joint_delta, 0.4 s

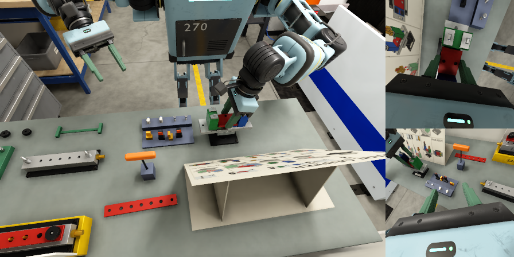R joints 96 102 -61 137 -81 46 3, 409 -333 226, 63 43 -64, 57 -82 1, 59. L joints 100 16 -71 88 -98 91 -21, 513 -1 101, 1 -24 -97, -100 -1 -1, 45. Torso joints 441. Base. Camera 858 -165 566, -56 9 -82, 12 99 2

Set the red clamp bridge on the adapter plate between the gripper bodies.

R500499500499500501500500 L495500497498496495497490 B500500500
